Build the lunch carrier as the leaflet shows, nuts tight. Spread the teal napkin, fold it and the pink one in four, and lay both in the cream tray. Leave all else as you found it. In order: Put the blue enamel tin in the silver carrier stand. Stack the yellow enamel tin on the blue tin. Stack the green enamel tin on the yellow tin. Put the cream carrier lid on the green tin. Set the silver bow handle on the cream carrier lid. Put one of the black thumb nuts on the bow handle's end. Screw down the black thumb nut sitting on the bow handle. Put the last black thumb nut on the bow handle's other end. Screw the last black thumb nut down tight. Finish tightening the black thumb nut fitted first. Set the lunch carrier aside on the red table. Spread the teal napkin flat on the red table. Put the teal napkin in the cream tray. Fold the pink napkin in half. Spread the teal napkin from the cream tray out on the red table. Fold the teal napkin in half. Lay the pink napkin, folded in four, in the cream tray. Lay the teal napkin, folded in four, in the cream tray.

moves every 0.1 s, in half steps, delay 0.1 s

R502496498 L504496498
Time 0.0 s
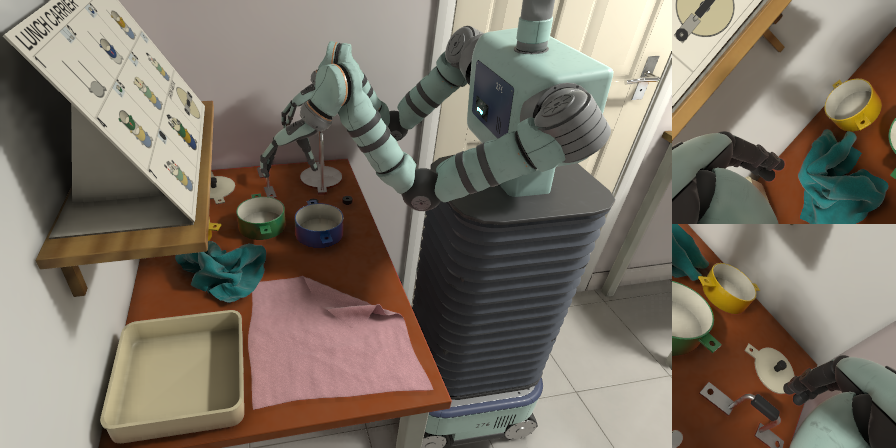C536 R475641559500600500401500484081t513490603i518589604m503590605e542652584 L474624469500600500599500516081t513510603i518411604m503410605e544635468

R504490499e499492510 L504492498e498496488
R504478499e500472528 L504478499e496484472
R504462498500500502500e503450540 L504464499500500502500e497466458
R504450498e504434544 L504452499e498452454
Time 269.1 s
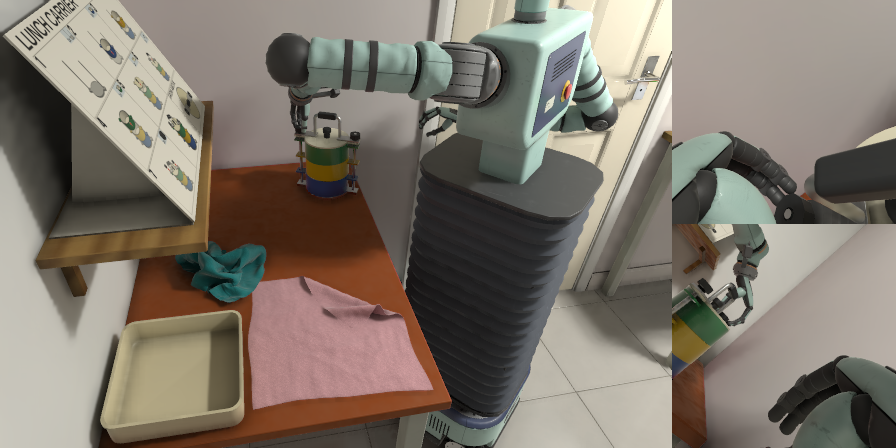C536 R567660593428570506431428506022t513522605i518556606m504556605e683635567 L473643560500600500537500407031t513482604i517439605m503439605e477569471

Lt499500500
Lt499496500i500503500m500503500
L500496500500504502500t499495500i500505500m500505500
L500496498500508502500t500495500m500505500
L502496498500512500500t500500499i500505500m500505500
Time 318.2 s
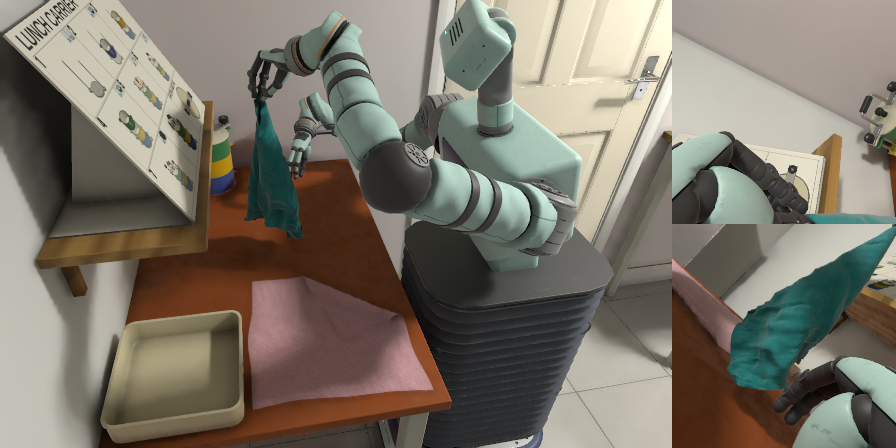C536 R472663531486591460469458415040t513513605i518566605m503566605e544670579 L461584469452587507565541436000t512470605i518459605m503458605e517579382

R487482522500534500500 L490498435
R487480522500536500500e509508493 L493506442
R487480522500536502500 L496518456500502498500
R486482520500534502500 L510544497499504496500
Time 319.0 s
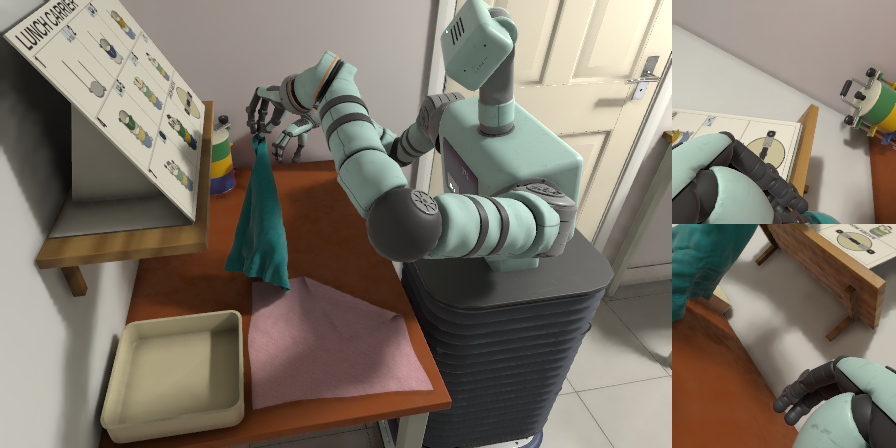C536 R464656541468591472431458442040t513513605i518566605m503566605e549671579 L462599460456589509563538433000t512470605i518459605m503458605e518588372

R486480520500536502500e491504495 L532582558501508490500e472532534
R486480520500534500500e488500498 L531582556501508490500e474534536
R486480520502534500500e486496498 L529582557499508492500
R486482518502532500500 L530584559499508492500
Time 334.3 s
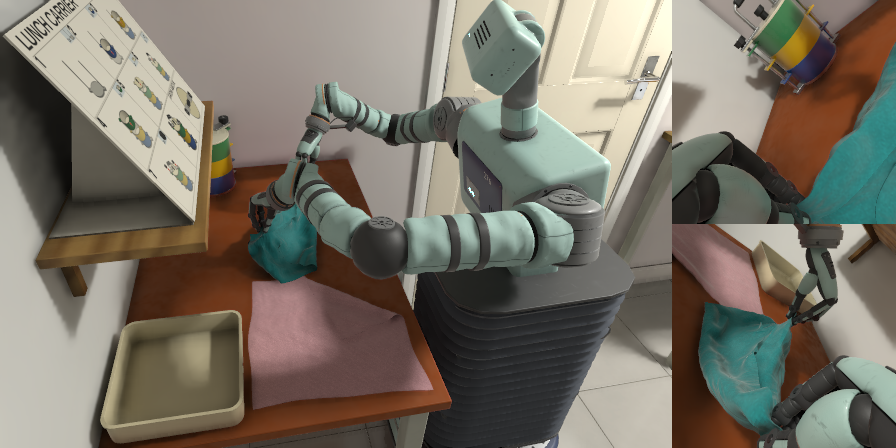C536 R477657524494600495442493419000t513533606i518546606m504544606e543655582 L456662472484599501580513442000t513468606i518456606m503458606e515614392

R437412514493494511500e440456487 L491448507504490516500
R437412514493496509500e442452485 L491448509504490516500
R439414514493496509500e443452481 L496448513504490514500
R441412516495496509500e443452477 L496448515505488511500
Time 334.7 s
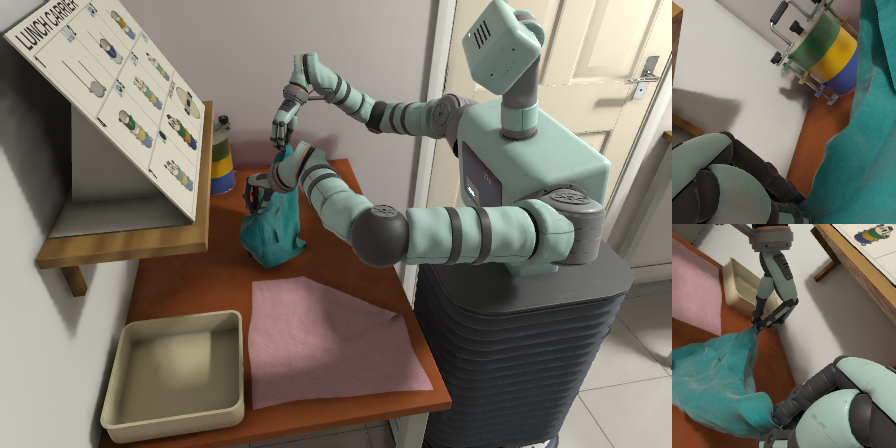C536 R462638527488599489446485417000t513533606i518546606m504544606e530644580 L453651475473596502582524448000t513468606i518456606m503458606e515609393

R440410518493494509500 L496446515505488511500
R440412518493494509500 L498448514505488509500
R443416515493494509500 L498450516507488509500
R460436515495496509500 L506468515507488507500
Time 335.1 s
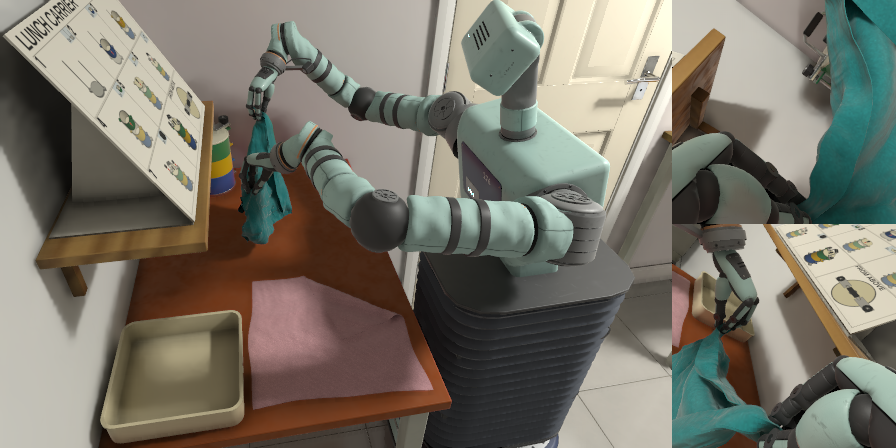C536 R448619531484597483451477416000t513533606i518546606m504544606e518631575 L451640478466594503584532457000t513468606i518456606m503458606e515605397

R482466514497498506500 L516490516504490503500
R514514512 L530522514504494499500e498508514
R540552511500500500500 L540550511501496496500
R552566512e546564526 L543564509499498492500
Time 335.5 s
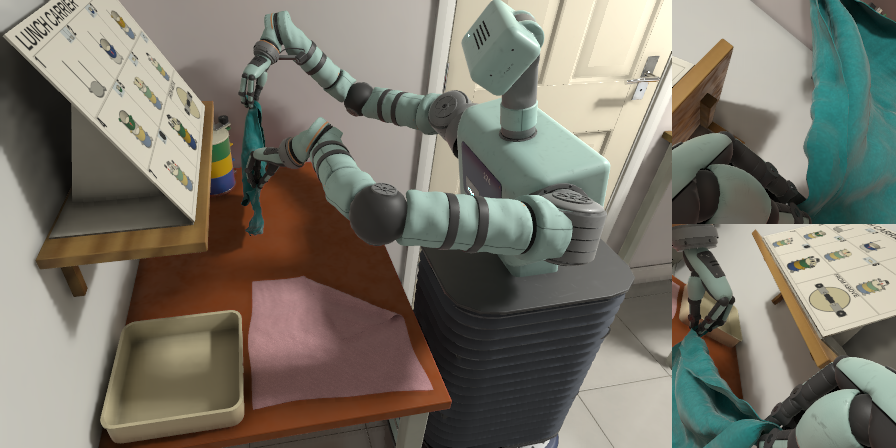C536 R446617534481596481454474415000t513533605i518546606m504544606e515627573 L455642482464593504586535464000t513468606i518456606m503458606e515604400

R554570509500500498500e547566520 L543564507501498492500
R553570507e551562518 L543564507501498492500
R554570509501500496500e552558515 L543564507501498492500
R556570509 L541562507501498492500
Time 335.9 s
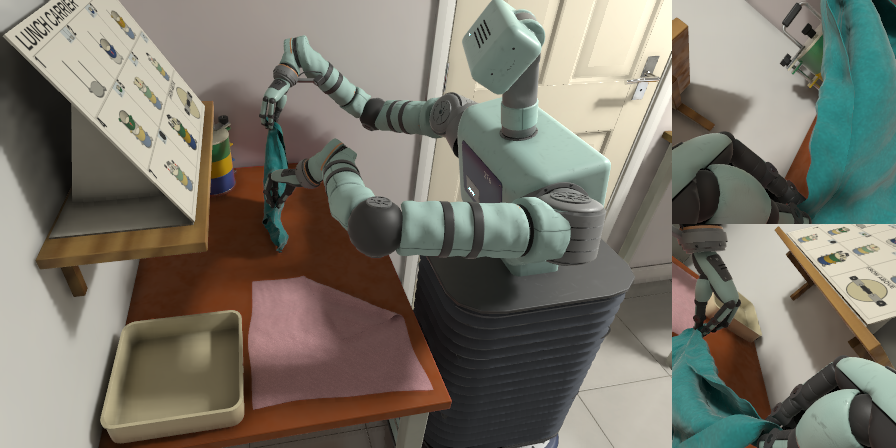C536 R457633537482596481453474415000t513533605i518546606m504544606e527641579 L464657484469595504589530465000t513468606i518456606m503458606e514611401

R556570509501498496500 L539556507499498494500
R556570509501498496500 L539548507499498492500
R556568509503500494500 L537542507501500492500
R557564507503500494500e554546497 L533536504501500492500
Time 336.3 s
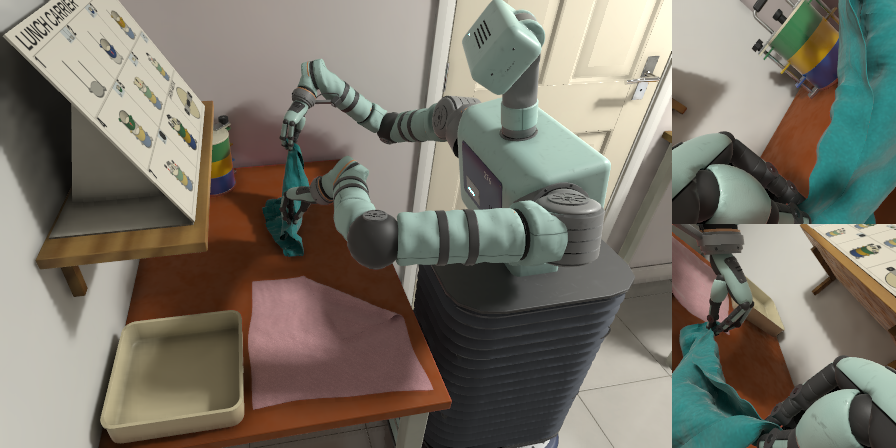C536 R469649540484597481453476415000t513533605i518546606m504544606e540653581 L473669486475597504591525467000t513468606i518456606m503458606e514618403

R557564507503500494500e556546493 L531528504501500492500
R557566507505500493500e560540492 L529526504501500492500
R557564507505498493500e560536492 L529524504499500492500
R558564509505498493500e559534488 L529524504499500492500
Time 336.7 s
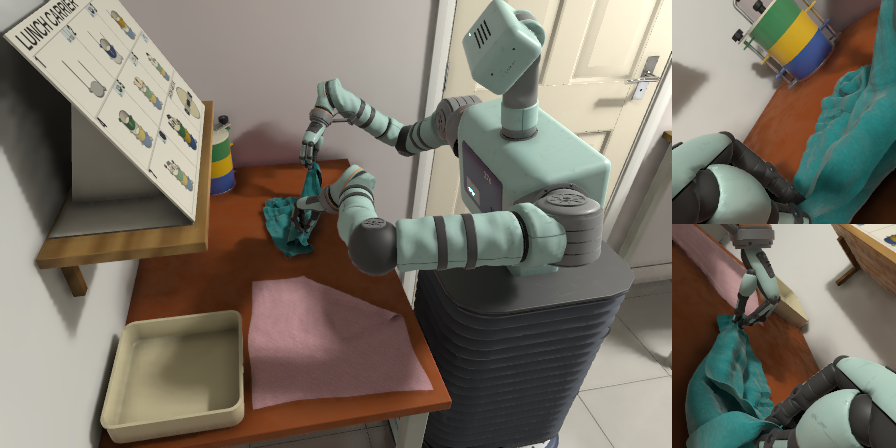C536 R481664542488598484452481415000t513533605i518546606m504544606e554663581 L479677488481598504592520467000t513468606i518456606m503458606e514623404

R558562509505500493500e561532486 L529522504501500492500
R555556507503500494500e560528484 L527520505501500494500
R555548507503500496500e558524482 L525518503499500496500
R553536505 L520512501500500498500
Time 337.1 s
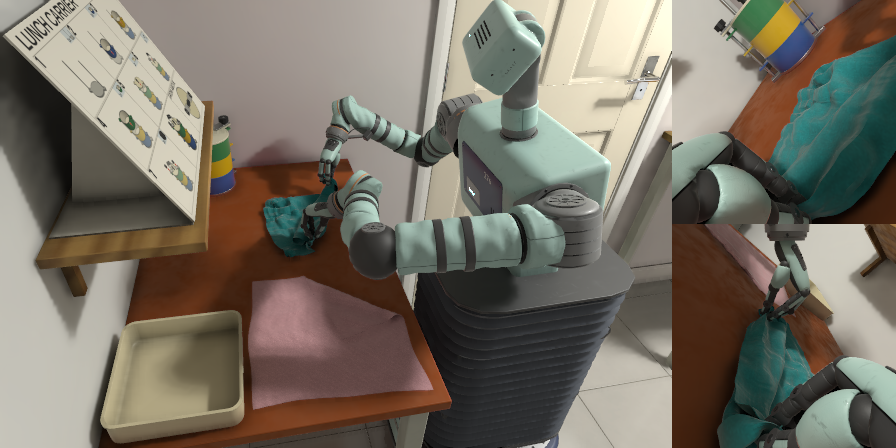C536 R494678544492599487451485414000t513533605i518546606m504544606e568670578 L485682489486599504593515467000t513468606i518456606m503458606e515626405

R549526506 L516508500
R541520507 L514506500
R533514504 L512504500
R520506501
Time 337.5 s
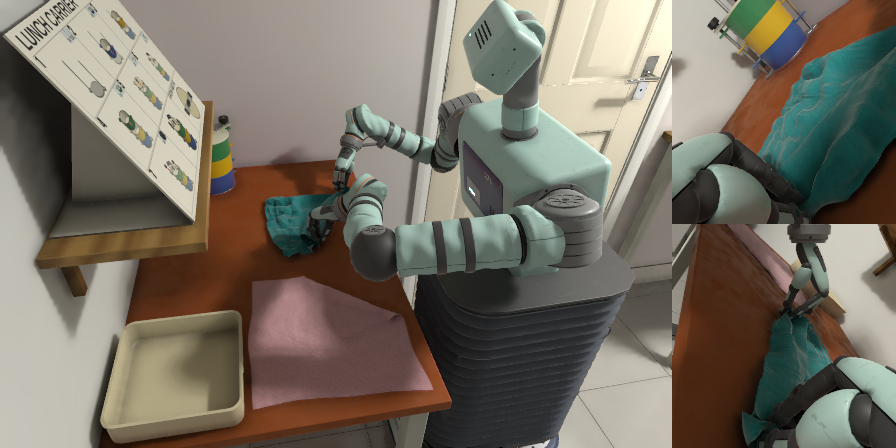C536 R503684546492599488451486414000t513533605i518546606m504544606e581674575 L488685490486599504593514467000t513467606i518456606m503458606e515628406

hold
R502498500500500498500
hold
Lm500504498
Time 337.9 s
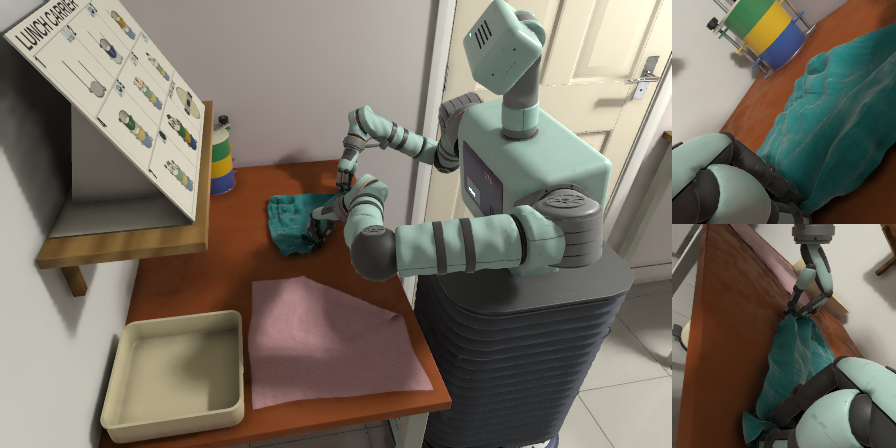C536 R505685546493599488451486414000t513533605i518546606m504544606e583674574 L488685490486599504593514467000t513467606i518456606m503458606e515628406

Rt500502498i500501499m500503499 Lt500495499i500501500m500497500
Rt500489500i500513500m500514500 Lt500510500i501487501m500484500
Rt500479499i500518500m500522499 Lt500520499i500479500m500474501
Rt499478500i500520500 Lt500523498i500479499m500479499
Rm500513499 Lt500516498i500484498
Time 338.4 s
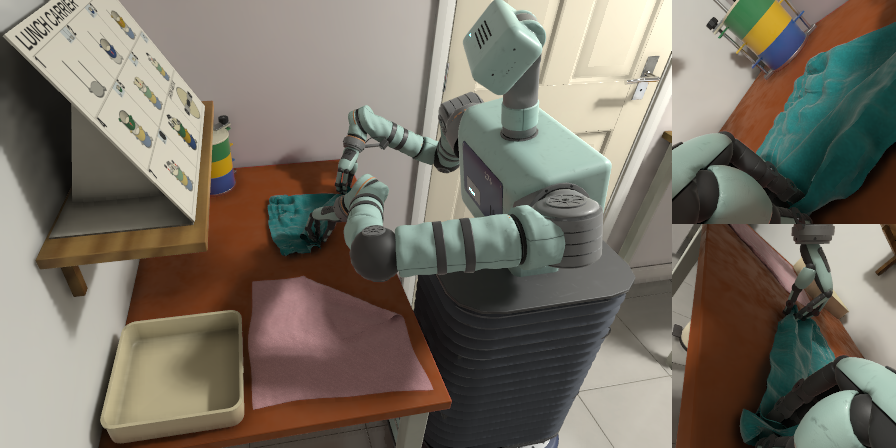C536 R505685546493599488451486414016t513526605i518555606m504555606e583673574 L488685490487599504593514467015t513473606i518447608m503445607e515628406

Rt500493499 Li500492498
hold
R502496498
hold
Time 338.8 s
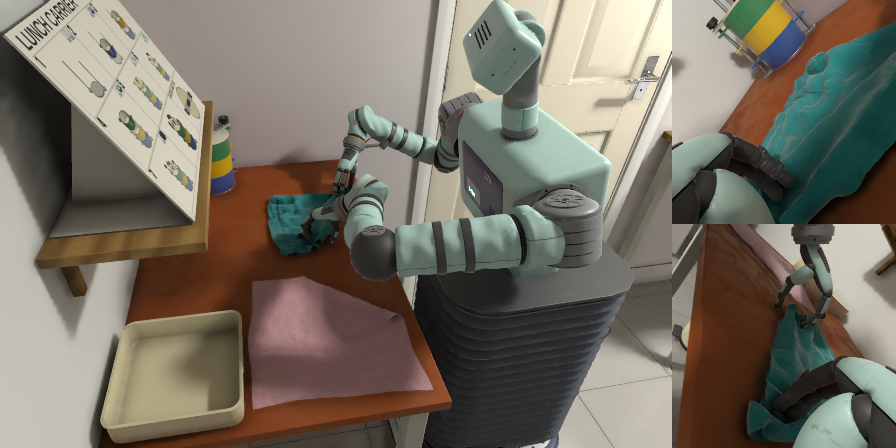C536 R505685546493599488451486414044t513511604i518567606m504568605e583673574 L488685490486599504593514467044t513489604i518432606m503433606e515628406

hold
L502494500
R502494500
hold
L504496498
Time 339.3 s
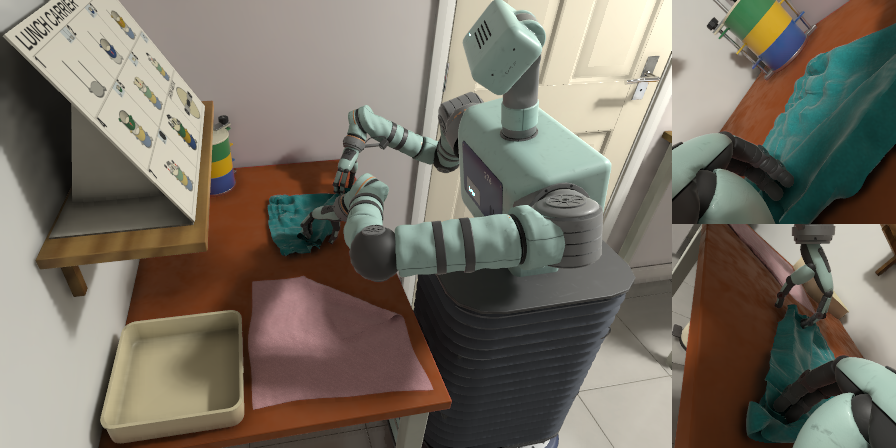C536 R505684546493599488451486414044t513511604i518567606m504568605e583673575 L488684490486599504593514467044t512489604i518432605m503433606e515628406

R504496498
R504492498 L502494498
R504482499 L504482499e498484502
R506470499 L506468499
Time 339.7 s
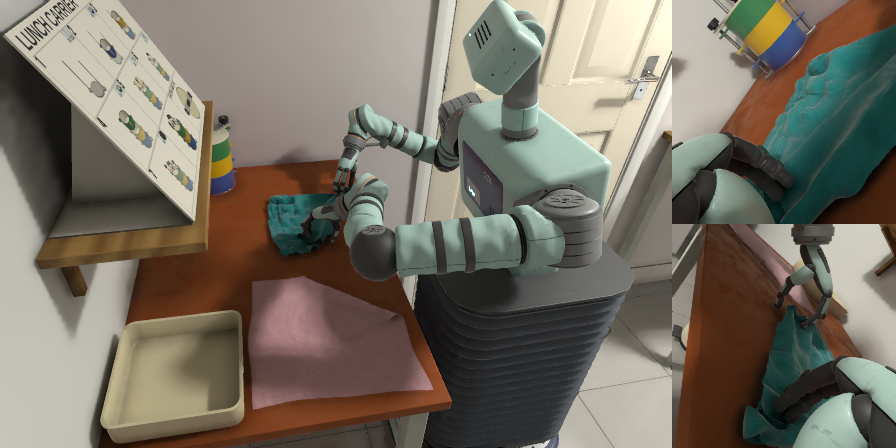C536 R505683546493599488451486414044t513511604i518567606m504568605e583673575 L488684490487599504593514467044t512489604i518432605m503433606e515628406

R508454499e493480521 L508454499
R510446499e491476525 L510446499
R508452501e493474523 L510452499
R506464501 L506464499
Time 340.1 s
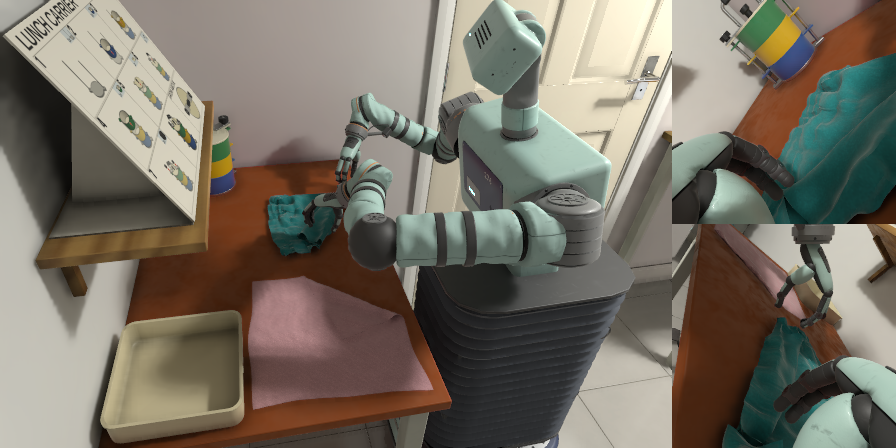C536 R506674547493599488451486414044t513511604i518567606m504568605e582668579 L490674490486599504593514467044t512489604i518432605m503433606e514622406

R504480499 L504480499
R504492498 L504492499
hold
hold
R500498498502506500500t500503500i500497499m500497500 L502500498500500498500t500496500i500503500m500503500
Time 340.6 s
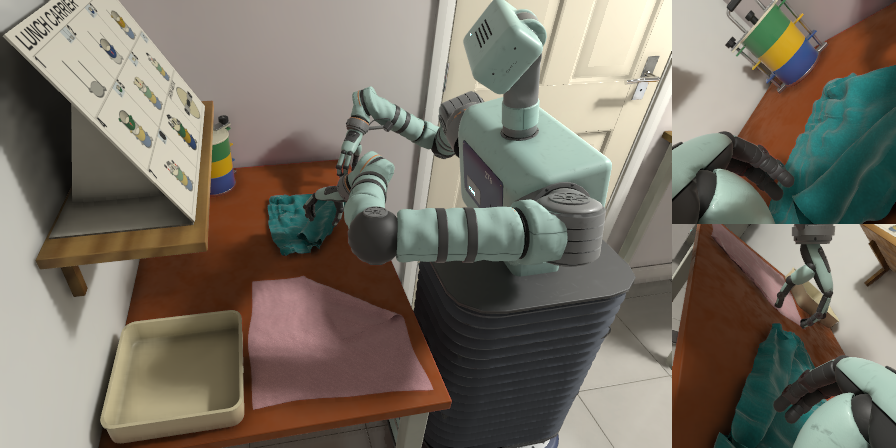C536 R507671547493599488451486414044t513511604i518567606m504568605e582665582 L490671490486599504593514467044t512489604i518432605m503433606e514619406

R498500498502514500500t500506500i500495499m500495500 L502502500t500494500i500505500m500506500
R496504499502522498500i500495499 L500504500499498496500i500505500
R494506497503528496500t500505500i500496500m500496500 L500506500499496494500t500495500i500505500m500506500
R492506497505532495500i500498500m500499500 L500508500497498494500t500496500i500505500m500504500
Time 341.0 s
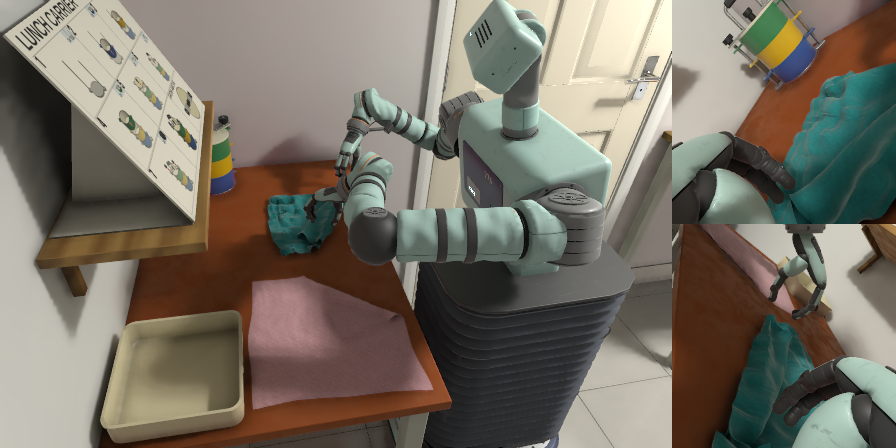C536 R506672547493599490443488419036t513515604i518563605m504564605e583666581 L490672490488599504594512467036t513485604i518436605m503437606e514619406

R492506497505534495500t500501500m500499500e499512490 L498508502497498494500t500496500i500505500
R492506497503534496500t500501500 L498508502499498494500t500501500i500501500
R492506497503534496500t500504500i500498500m500498500 L500508500499498494500t500496499i500503499m500503499
R492506497505536495500t500501500i500500501m500500501 L500508500497498494500t500499500i500501500m500501500
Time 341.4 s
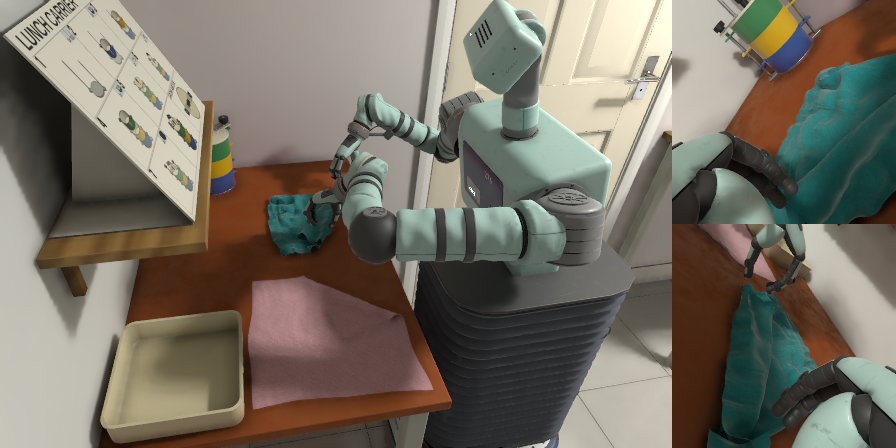C536 R504674546496600494424493436032t513517604i518561605m504562605e583668579 L490675491493600502595507469027t513481604i518441605m503441606e514620408

R492506497505534495500t500505500i500497500m500498500 L500508502497496494500t500498500i500503500m500501500
R492506497504532498500t500498500i500501500m499500500e490506497 L500506502499496494500t500496500i500503500m500501500
R492508497504530498500m500499500e489510495 L498508500499498494500t500500501i500499500m500499500
R496514497504520498500e493512491 L500516500i500499500
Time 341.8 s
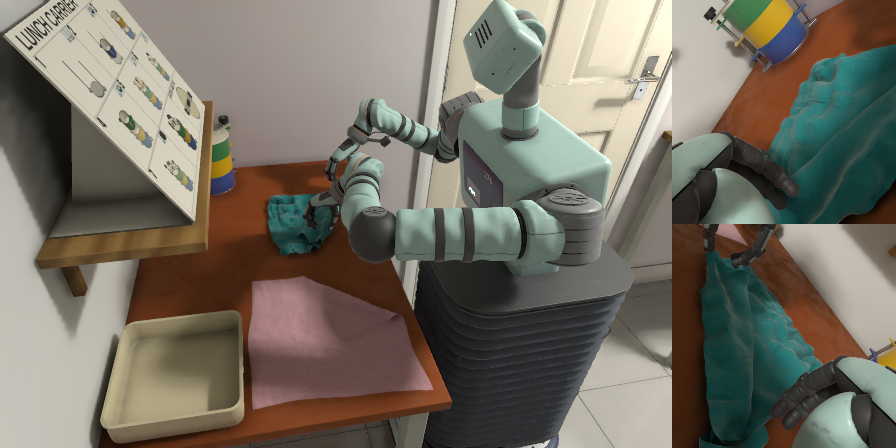C536 R501676546498600498409498458027t513520604i518560605m503561605e582668579 L489677491498600501596502471024t513479604i518443605m503443605e514621410

R500520498502512498500e500514486 L502522500500500498500i500498500
R502520498e504516483 L504522499
R502516498500502500500m500501500 L502518498
R502508498 L502508498
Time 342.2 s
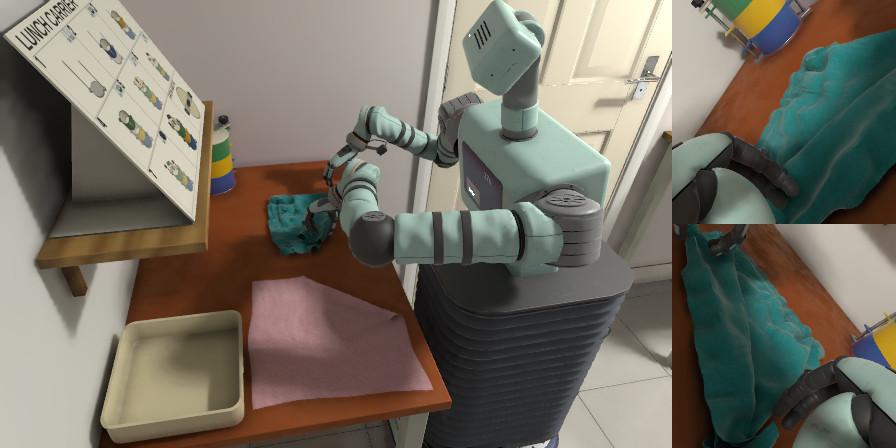C536 R501680546500600500405500468031t513517604i518561605m504561605e583671577 L489681491500600500596500471025t513480605i518442605m503442605e515624410

Lt500500499
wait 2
Rt500502500i500498500m500497499 Lt500497500i500502500m500503500
Rt500504500i500496500m500494499 Lt500496500i500504500m500505500
Rm500495500 Li500504500m500505500
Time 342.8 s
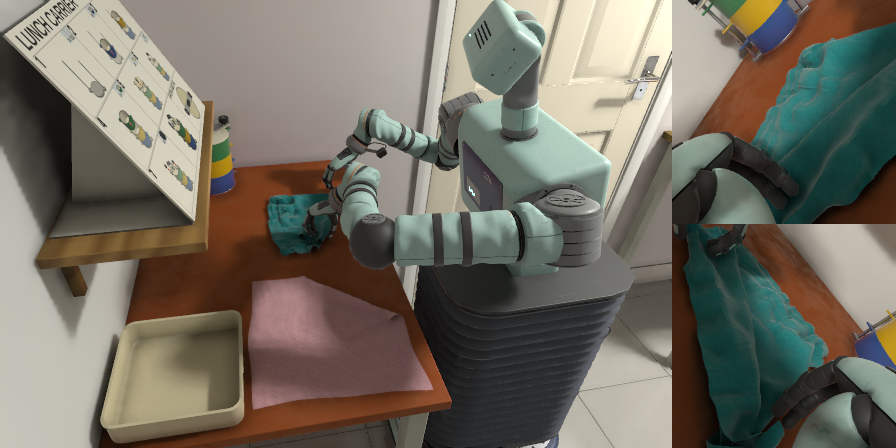C536 R500682546500600500405500468032t513517604i518562605m504562605e583672576 L489683491500600500596500471025t513480604i518442605m503442605e515625410

Rt500504500i500496500m500496500 Lt500496500i500504500m500506500
Rt500504500i500496500m500496500 Lt500497500i500505500m500506500
Ri500496500m500495500 Lt500497500m500506500
Rt500503500i500496500 Lt500496500i500505500m500506500
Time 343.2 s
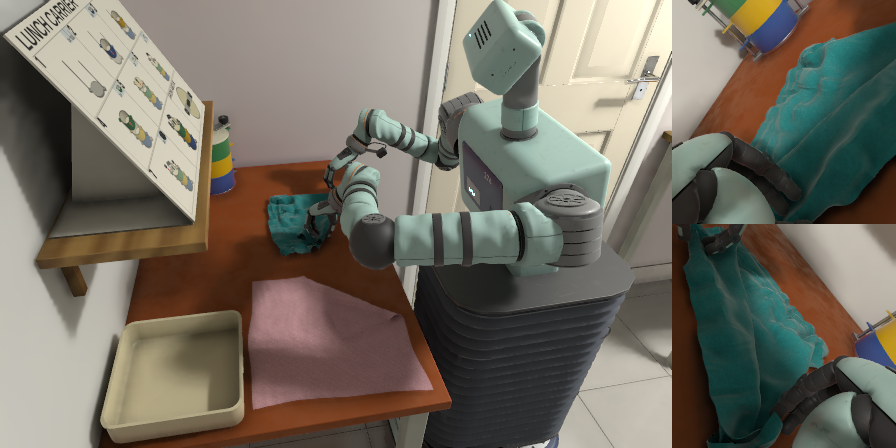C536 R500682546500600500405500468021t513522604i518556605m504555605e583672576 L489683491500600500596500471014t513475604i518447605m503449606e515625410

Rt500503500i500496500m500496500 Lt500496500i500505500m500506500
Rt499503500i500496500m500495500 Lt500496500i500505500m500506499
Rt499504500i500496500m500495500 Lt500496500i500505500m500506499
Rt500504500i500496500m500495500 Lt500496500i500505500m500506500
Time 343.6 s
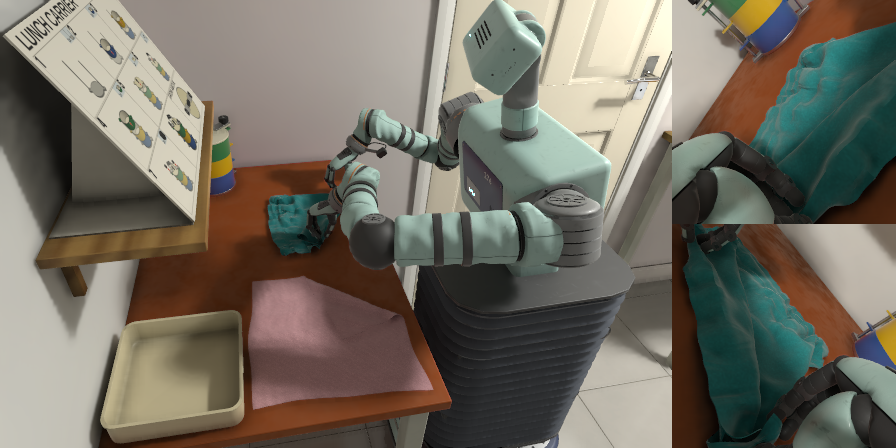C536 R500682546500600500405500468013t513525604i518552605m504550605e583672576 L489683491500600500596500471004t513471604i518453605m503456606e515625410

Rt500504500i500496500m500495500 Lt500496500i500505499
Rt500504500i500495500m500495500 Lt500495500i500506499
Rt500504500i500495500m500495500 Lt500493499i500506498m501503499
Rt500504500i500495500m500495500 Lt500498499
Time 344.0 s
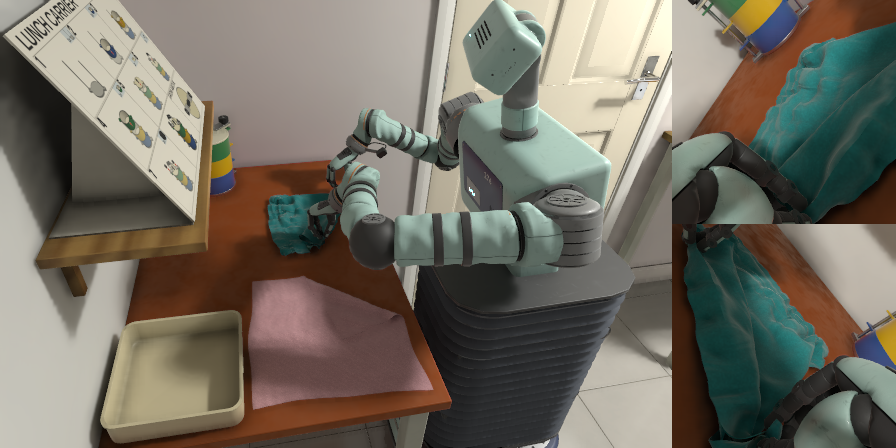C536 R500682546500600500405500468003t513530604i518547605m504544605e583672576 L489683491500600500596500471000t513470605i518457606m503459607e515625410

Rt500505500i500495500m500495500 Lt500493498i499504499m501505498
Rt500506500i500494499 Lt500490497i499504498m501505497
Rt500507499i500493498
Rt500508498i499495498m500496498
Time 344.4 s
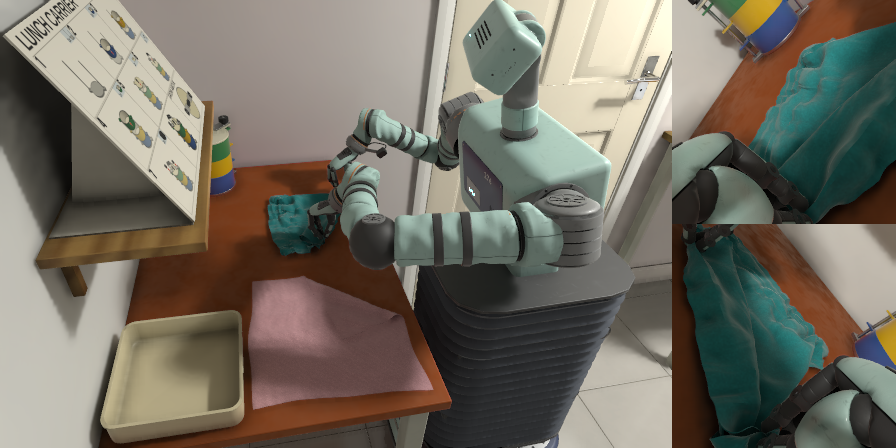C536 R500682546500600500405500468000t513530606i518544606m503541607e583672576 L489683491500600500596500471000t513470605i518458606m503460607e515625410

Rt501511497i499493498m500495498
Rm501494497
hold
hold
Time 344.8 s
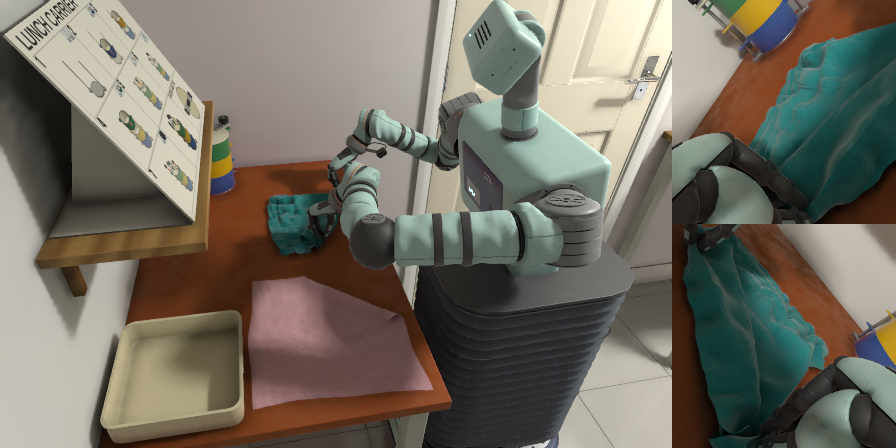C536 R500682546500600500405500468000t513530606i518542605m503540607e583672576 L489683491500600500596500471000t513469605i518457605m504459607e515625410

hold
R500484500500496500500 L504484498
R496470499500490500500 L505468495
R494462499500486500500 L505458493
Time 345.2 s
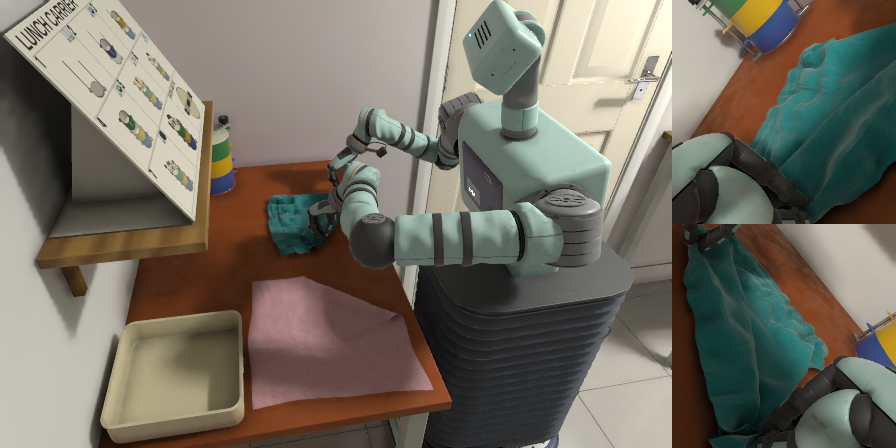C536 R500681546500600500406500467000t514531606i518542606m504541607e583671577 L489682491500600500596500471000t513469605i518457605m504459607e515625410

R494458497500486500500 L507454493
R496462497500488500500e474478519 L507460493
R498472498500490500500 L505468493
R500482500 L503482496
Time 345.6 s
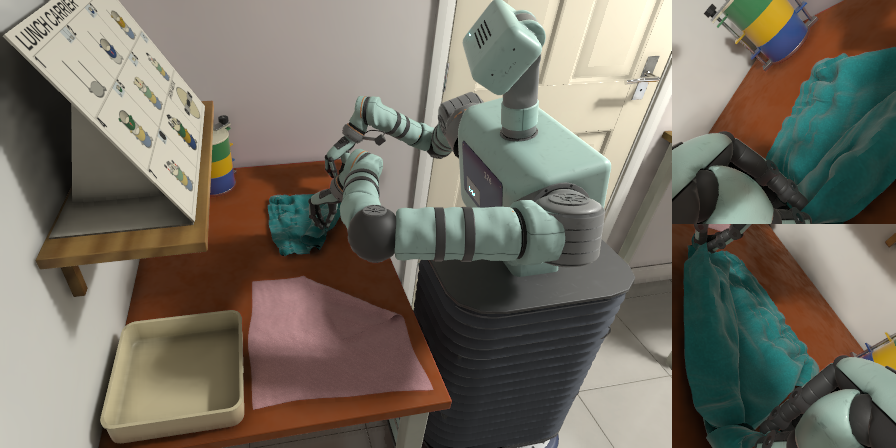C536 R499673546500600500409500458000t514531606i518542606m504541607e577665582 L490674490500600500596500471000t513469605i518457605m504459607e514619408

hold
L502496500
R502498498
hold
hold
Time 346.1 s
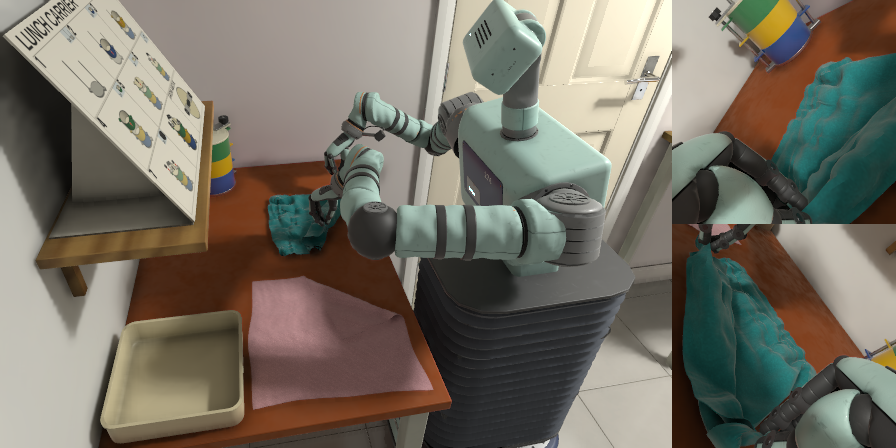C536 R498672546500600500410500456000t514531606i518542606m504541607e576664583 L490672490500600500596500471000t513469605i518457605m504459607e514618408

R487486494500494502500 L493486491501500504500
R466472488499490504500 L482474484499500508500
R445458483497486508500 L469460476500502512500
R430448477497482510500e414482503 L460448469500504516500
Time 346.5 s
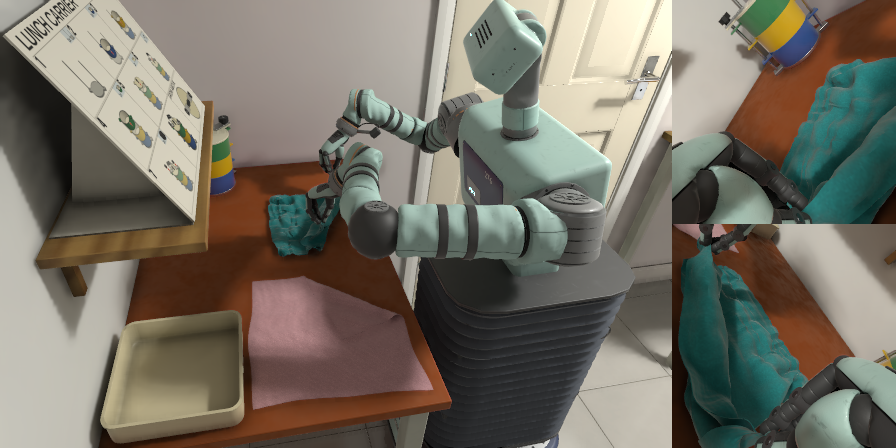C536 R493668544498600499413498451000t514531606i518542606m504541607e571662584 L487668488496600500596504471000t513469605i518457605m504459607e514617407

R422442474497480510500e403478496 L455442463500504518500
R420438472495480511500e402472492 L453440464499504520500
R420434474495480511500e405470486 L453436466499502520500
R422432476495478511500e409468479 L453434466500502518500
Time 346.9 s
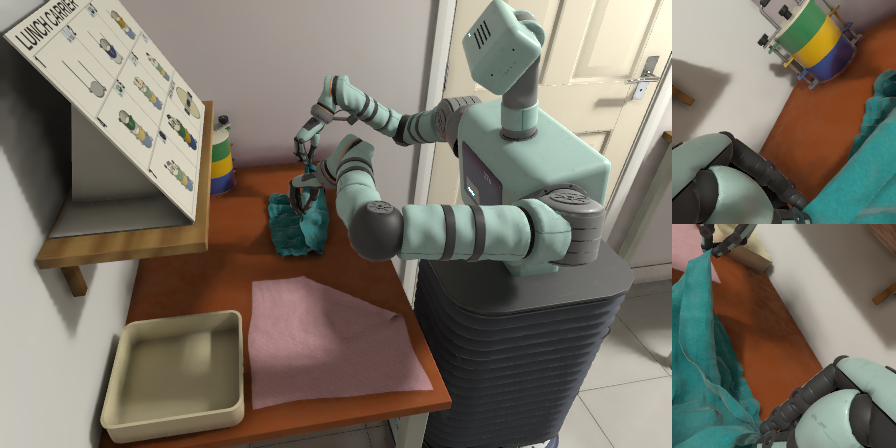C536 R475656538492600495422491439000t514531606i518542606m504541607e551656584 L476656480482598500593517468000t513469605i518457605m504459607e514611399

R427426477496478513500e414464477 L456428467500502518500
R431422479496480513500e418460474 L458422469500502518500
R437416482495480511500e422454472 L460418473500502518500
R441410483495480511500e426446469 L460412475500502516500
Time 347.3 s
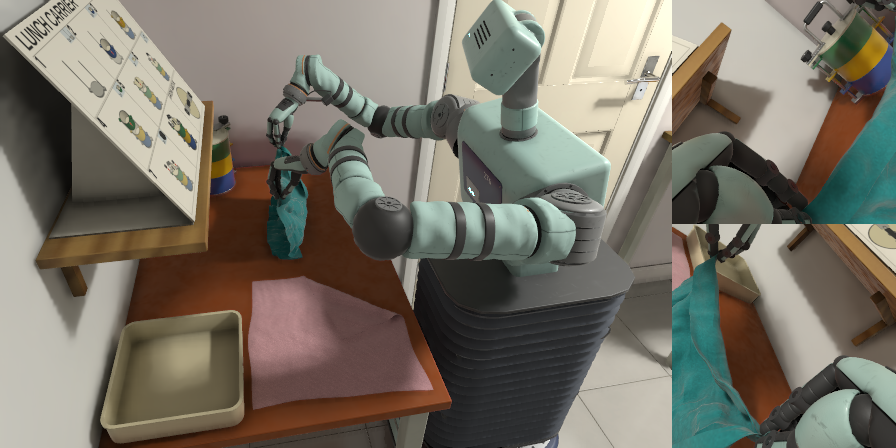C536 R458640534486599490433483427000t514531606i518542606m504541607e532647580 L465640474469595500590529467000t513469605i518457605m504459607e515605392

R448406486495480509500e429442465 L463406479502502516500
R452404490495480509500 L467406480502502516500
R456406489495482509500 L469410482502500514500
R460414489495484509500 L472416483502500514500e508468499
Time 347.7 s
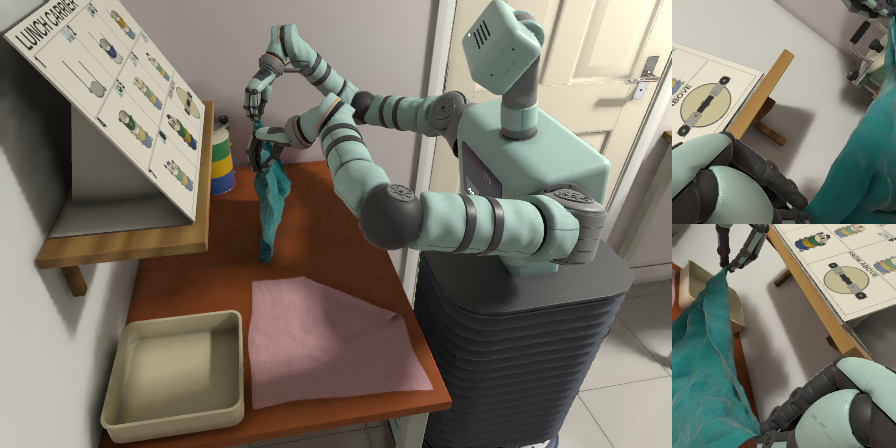C536 R446620531482597484447477419000t513531606i518542606m504540607e517634573 L457620469459591501585539466000t513469605i518457605m504459607e517597389

R471434492497488506500 L478434487501500510500
R483456494499492504500 L487456492501500506500
R494476497 L495478495501500504500
L502492498
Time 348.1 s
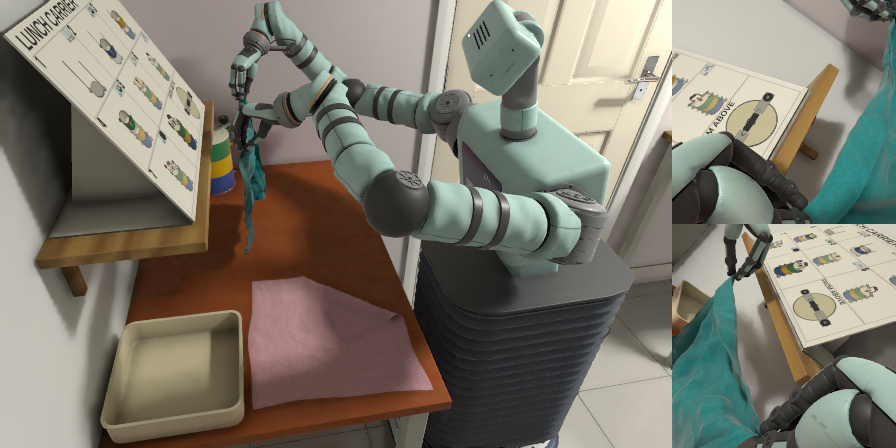C536 R440608529481596480454474415000t513531606i518542606m504540607e509622566 L452608467453589502583544466000t513469605i518457605m504459607e519592389

R504496499500500502500 L504496499500500502500
hold
hold
hold
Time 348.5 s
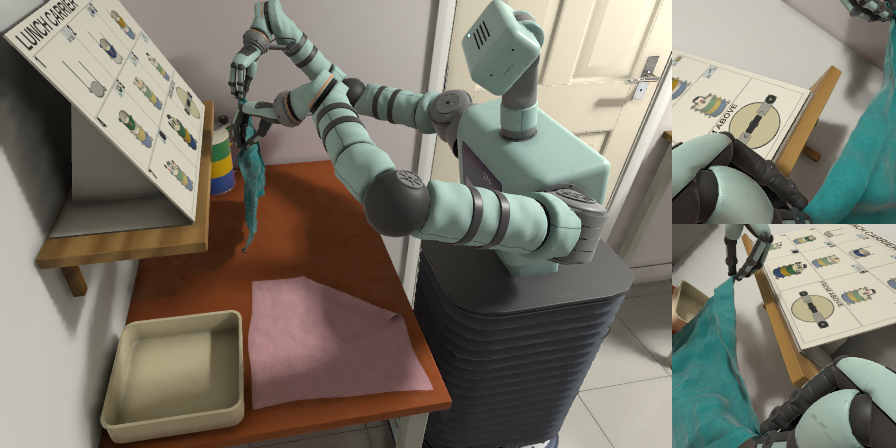C536 R440608530480596480455473415000t513531606i518542606m504540607e509622566 L452608467453588502582545466000t513469605i518457605m504459607e519591389

hold
hold
hold
hold
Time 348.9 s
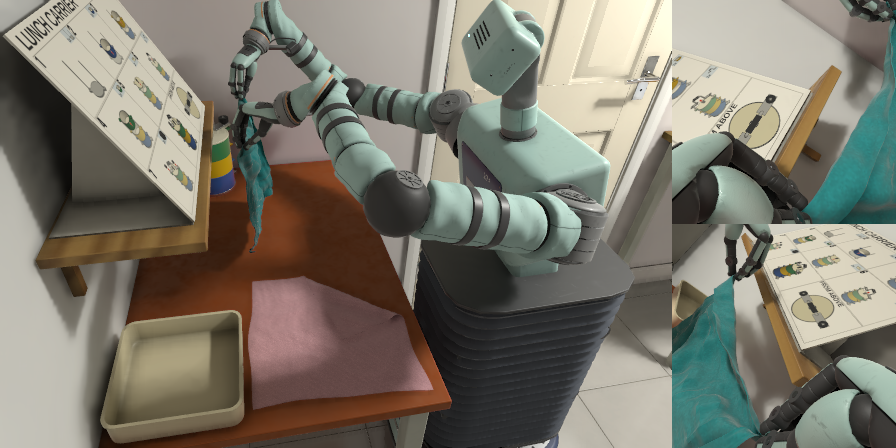C536 R440608530480596480455473415000t513531606i518542606m504540607e509622566 L452608467453588502582545466000t513469605i518457605m504459607e519592389

hold
hold
hold
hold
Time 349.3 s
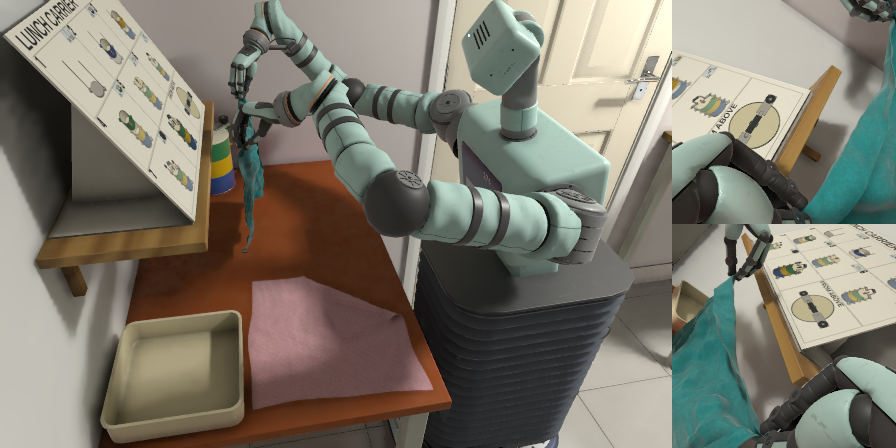C536 R440608530480596480455473415000t513531606i518542606m504540607e509622566 L452608467453588502582545466000t513469605i518457605m504459607e519592389

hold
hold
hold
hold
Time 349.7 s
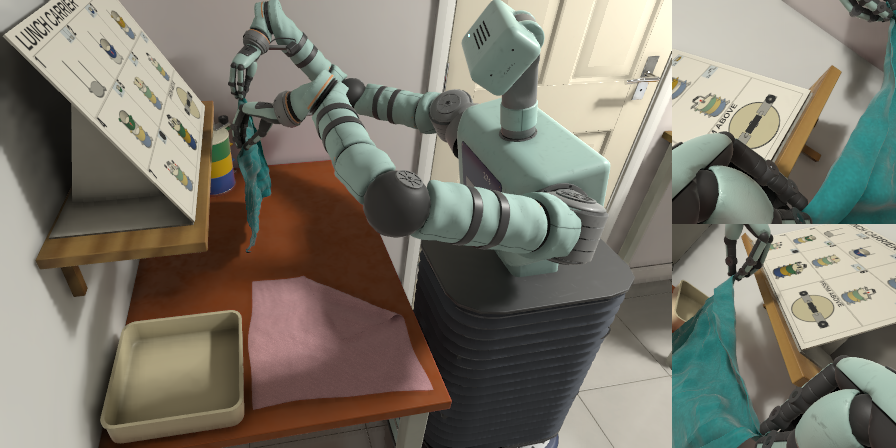C536 R440608530480596480455473415000t513531606i518542606m504540607e509622566 L452608467453588502582545466000t513469605i518457605m504459607e519592389

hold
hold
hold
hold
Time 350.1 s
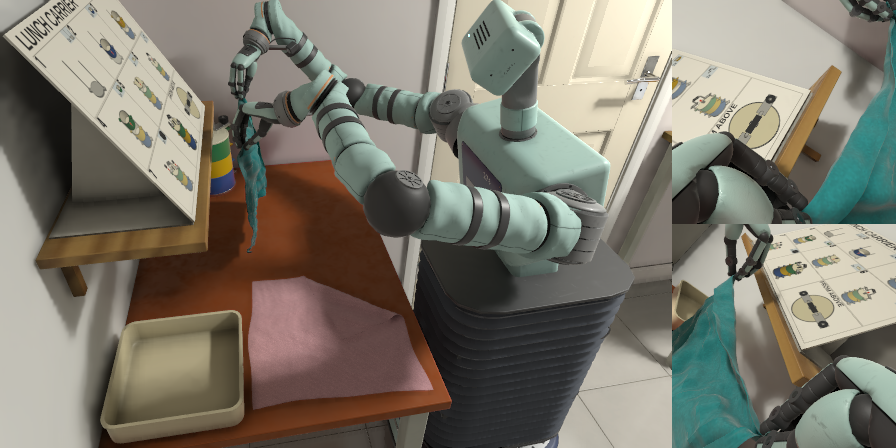C536 R440608530480596480455473415000t513531606i518542606m504540607e509622566 L452608467453588502582545466000t513469605i518457605m504459607e519592389

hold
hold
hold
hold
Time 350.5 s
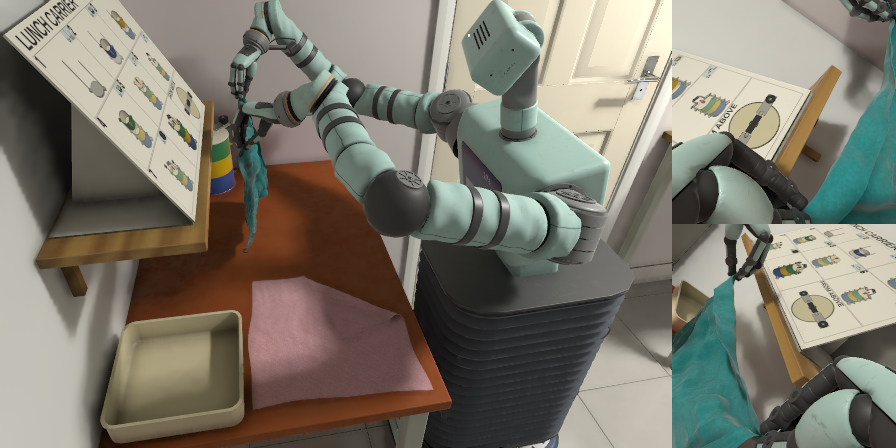C536 R440608530480596480455473415000t513531606i518542606m504540607e509622566 L452608467453588502582545466000t513469605i518457605m504459607e519592389

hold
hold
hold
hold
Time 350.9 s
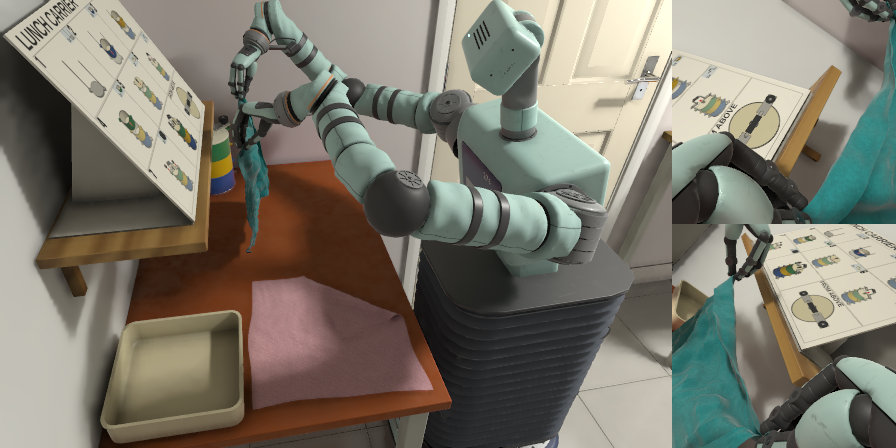C536 R440608530480596480455473415000t513531606i518542606m504540607e509622566 L452608467453588502582545466000t513469605i518457605m504459607e519592389

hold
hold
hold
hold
